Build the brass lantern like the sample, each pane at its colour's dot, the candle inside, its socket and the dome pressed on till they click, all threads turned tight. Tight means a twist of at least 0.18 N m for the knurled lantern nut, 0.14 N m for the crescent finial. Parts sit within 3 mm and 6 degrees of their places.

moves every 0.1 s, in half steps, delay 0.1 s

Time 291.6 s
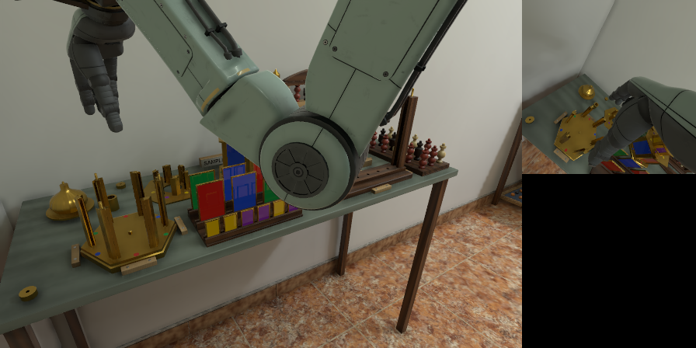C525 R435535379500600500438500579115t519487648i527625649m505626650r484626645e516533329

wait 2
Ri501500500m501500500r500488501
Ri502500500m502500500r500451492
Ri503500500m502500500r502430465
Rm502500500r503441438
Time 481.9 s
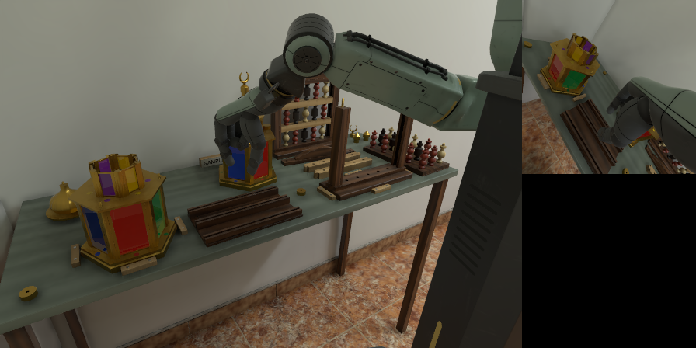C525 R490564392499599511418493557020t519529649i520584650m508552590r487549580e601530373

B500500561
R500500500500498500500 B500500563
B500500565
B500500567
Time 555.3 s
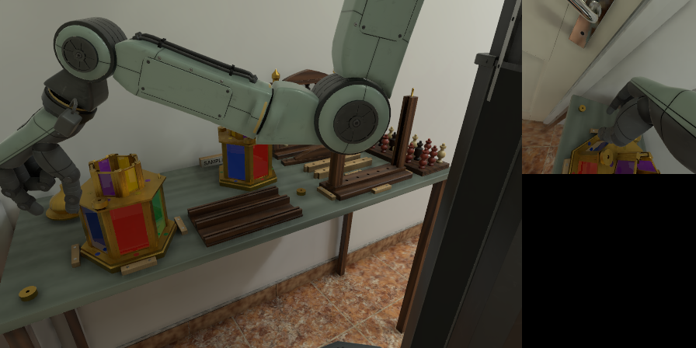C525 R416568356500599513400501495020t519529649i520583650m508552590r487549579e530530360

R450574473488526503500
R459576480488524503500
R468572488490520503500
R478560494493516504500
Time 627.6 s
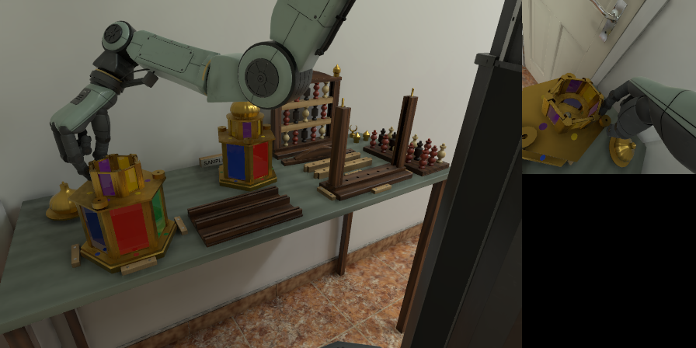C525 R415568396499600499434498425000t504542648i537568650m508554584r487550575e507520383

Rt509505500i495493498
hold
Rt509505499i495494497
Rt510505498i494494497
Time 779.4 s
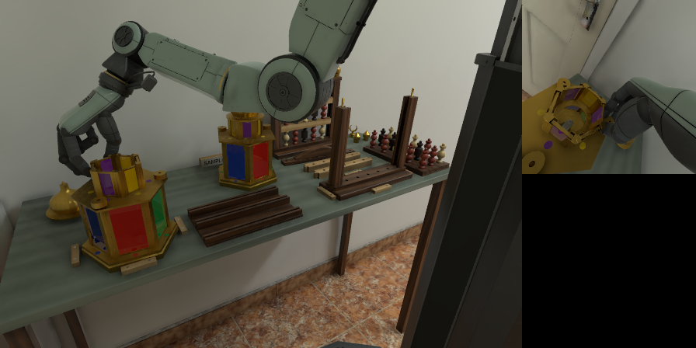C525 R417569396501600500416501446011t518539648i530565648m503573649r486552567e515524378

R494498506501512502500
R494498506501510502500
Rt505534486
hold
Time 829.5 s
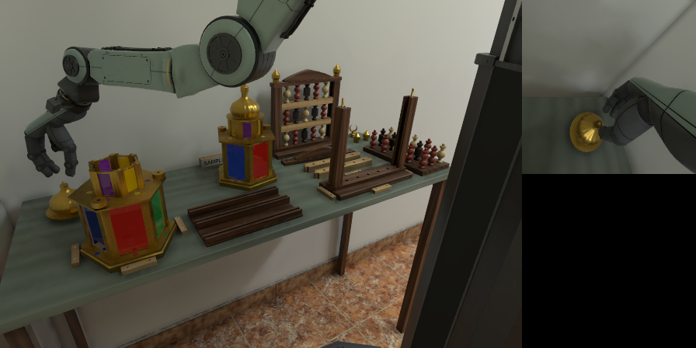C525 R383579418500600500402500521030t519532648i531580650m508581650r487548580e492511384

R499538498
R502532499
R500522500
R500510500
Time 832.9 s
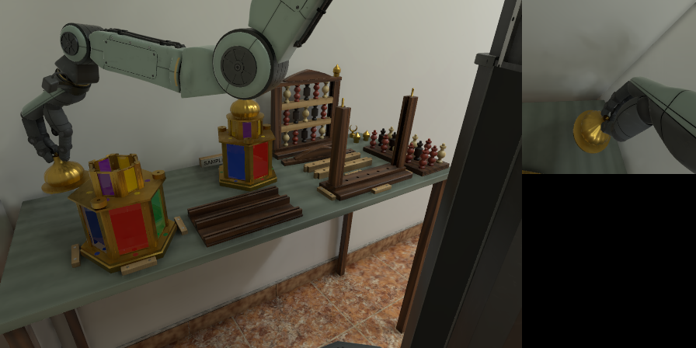C525 R387564414498600502402498522004t519542648i531570651m507561648r487551568e498516380

R553418460501500502500
R562420455
R572426452500500500500
R579436448500500500500t506522492i495481492m500496498
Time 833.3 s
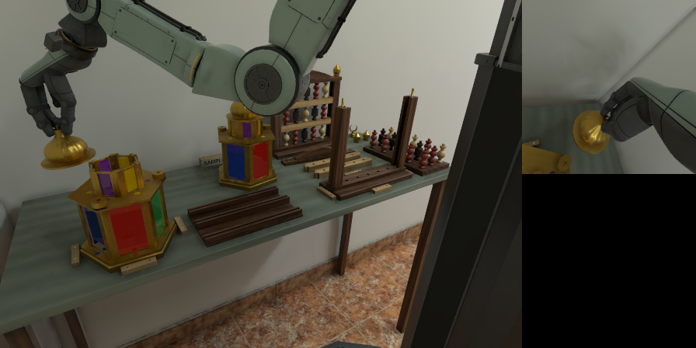C525 R399547406496600503403496522004t518542648i532569651m507561648r487552567e507521376

R587450447500500500500
R592464447500500500500
R588480452500500500500
R577496461m500497499
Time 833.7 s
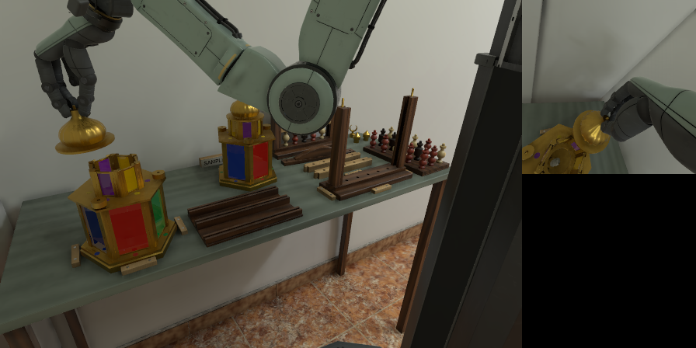C525 R417535394494600504403494522004t519542648i531570651m508561648r487552567e520527369

R559510471
R537520481
R521520488
hold
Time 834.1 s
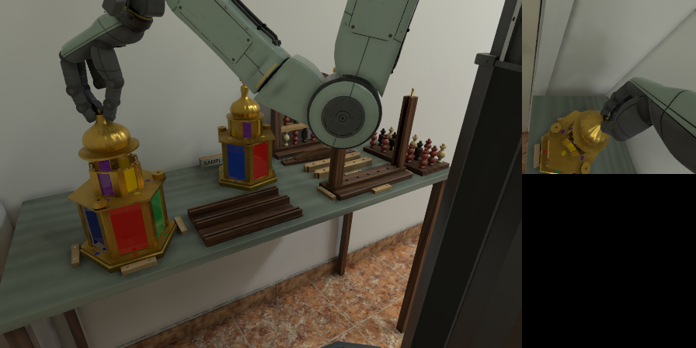C525 R431537388494600504403493522004t519542648i531570651m508561649r487552567e533530365

hold
Rt506523492i496480491m500498499
hold
hold
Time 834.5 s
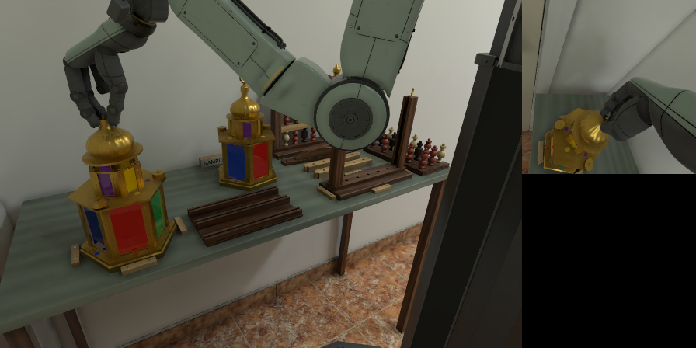C525 R432538387495600503403494522004t519542648i532569651m508561649r487552567e534530365

hold
hold
Rt507523491i494480491m500498499
hold
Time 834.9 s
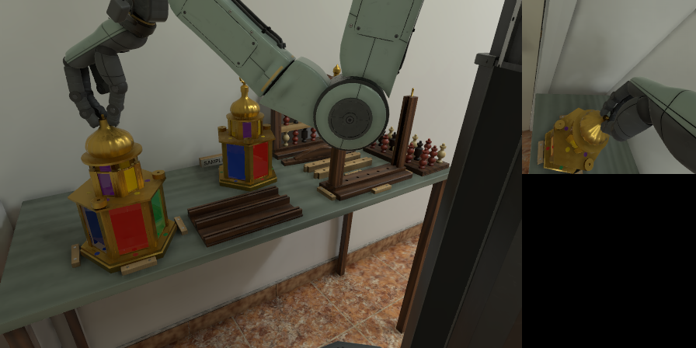C525 R432538387495600503403494522004t519542648i533569650m508561649r487552567e534530365

hold
R501502502498500501500
R502506503496500505500
R503508505494500506500
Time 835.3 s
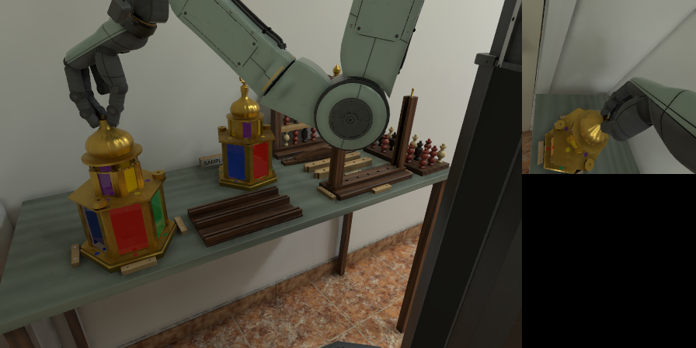C525 R432538387494600502403494522004t520543648i531570651m508561649r487552567e534530365

R501508502i495478491m500499500
R500508500
R500508500i496479491
R500506500
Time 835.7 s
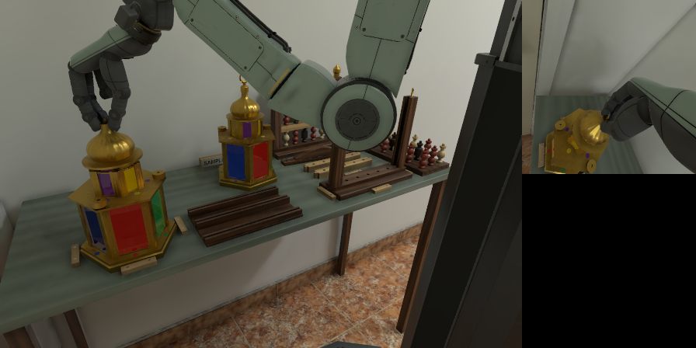C525 R432540387492600500403492522004t520542648i530571651m508560648r487552567e537531364

R500506500i496477490m500501501
R500506500
hold
Ri497479492
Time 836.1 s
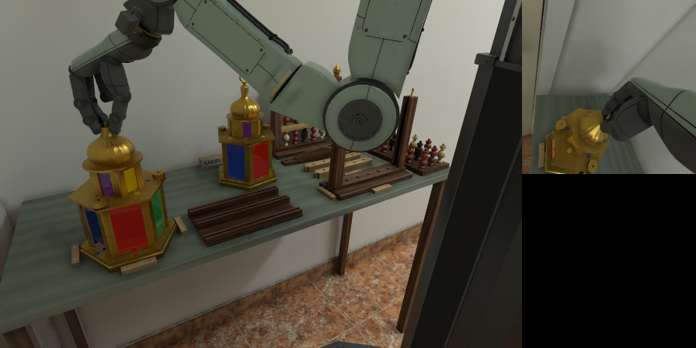C525 R432542387492600500403492522004t520542648i529571651m508560649r487552567e537531364

hold
hold
R500500500t505522492i497477490m500502501
hold
hold
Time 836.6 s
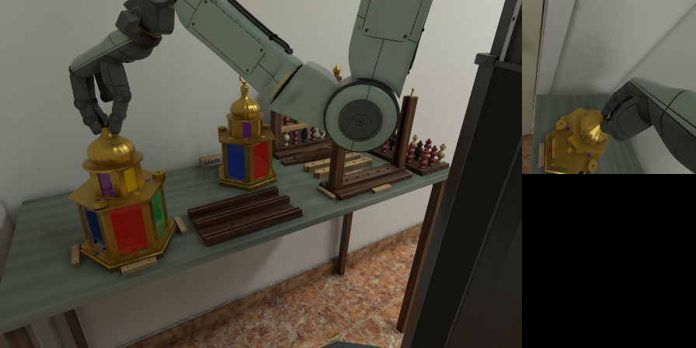C525 R432542387492600500403492522004t520542648i530571651m508561649r487552567e538531364

hold
hold
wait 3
Rt504517494i497483493
Rt501506498i499494498m500501500
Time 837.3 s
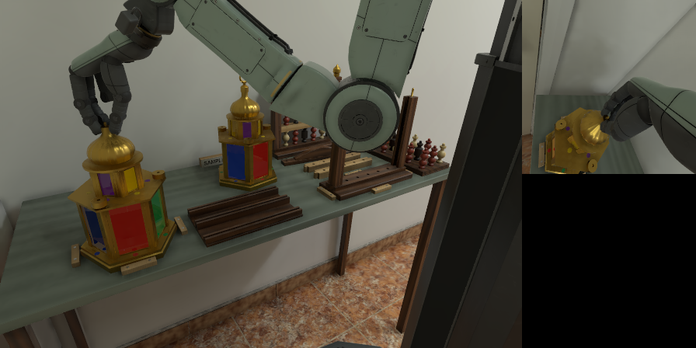C525 R432542387492600500403492522004t520542648i531570651m507561649r487552567e538531364

Rt500499500i500501500
hold
Ri499501500m500501500
Rt500499500m500502501
Rt500497500i499502500m500505501
Rt500493500i500505499m500512501r500498503
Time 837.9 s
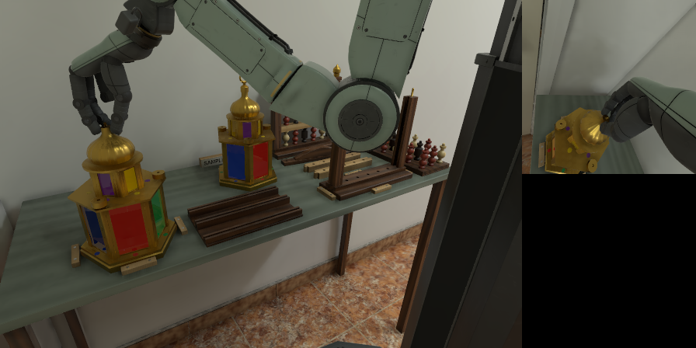C525 R432542387492600500403492522009t520539648i531573651m507562649r487552567e538531364

Rt500491500i500508499m500520500r500497507
Rt500494500i500506499m501514500r500497508
Ri500503500r500499507
Rt500501500m501500501r500500505
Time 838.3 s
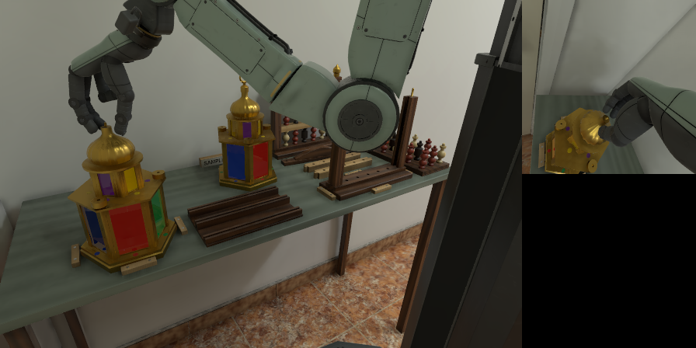C525 R432542387492600500403492522030t520531648i530580650m508580649r487549575e537531364

Ri500499500
Rr500500502
hold
R498502501500500496500
R496502500501500490500
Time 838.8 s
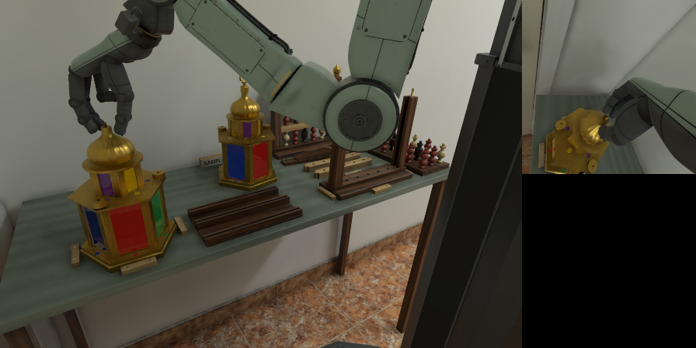C525 R432542387492600500403492522028t520532648i530580650m509579650r487549579e537531364

R495502499500500488500
R496502498499500491500
R499500498500500496500
hold
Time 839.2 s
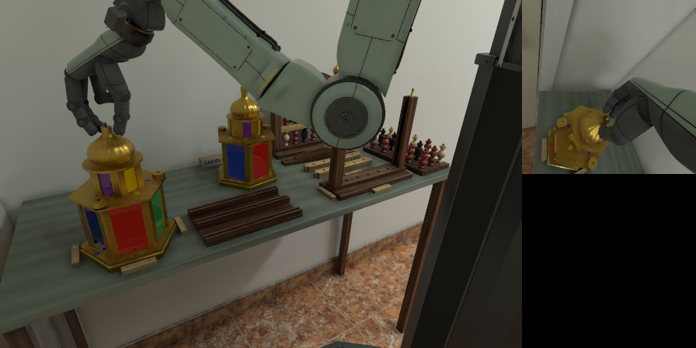C525 R431542387499600500403499522028t520532648i530580650m509579650r487549579e533530365

hold
hold
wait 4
R499500498
hold
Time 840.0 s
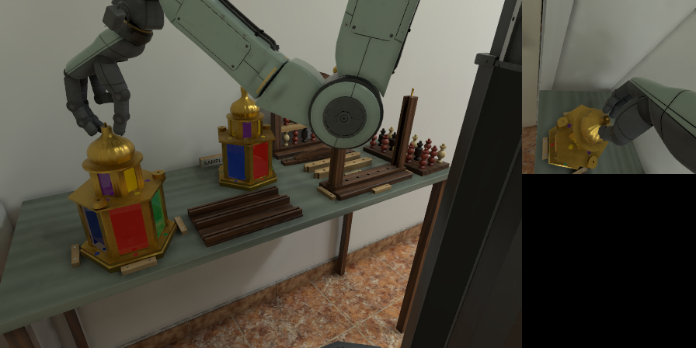C525 R431542387500600500403500522028t520532648i530580650m509579650r487549579e532530365

hold
hold
R500504500
R500508500
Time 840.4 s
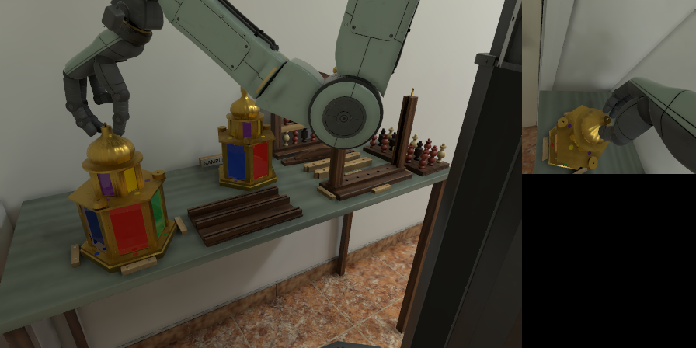C525 R431542387500600500403500522028t520532648i530580650m509579650r487549579e532530365

R500510500
R500510500
R500510500
R502512499
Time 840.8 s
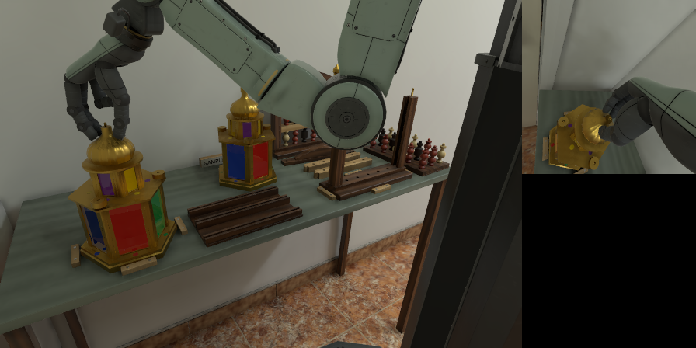C525 R431544387500600500403499522028t520532648i530580650m509579650r487549579e533530365

R502516499
R502518499m499501500
R502522499m499500500
R500526500t500505499i500497499m500497499r500500499
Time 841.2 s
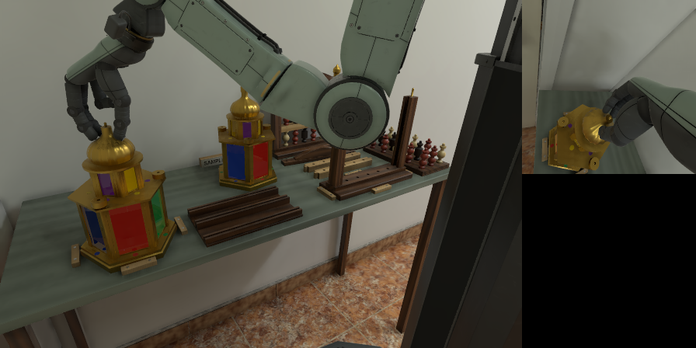C525 R431545387499600501403499522028t519532648i530580650m508580649r487549579e534530365

R500530500m500497500r500500497
R502532499
R502534499
Rr500500499
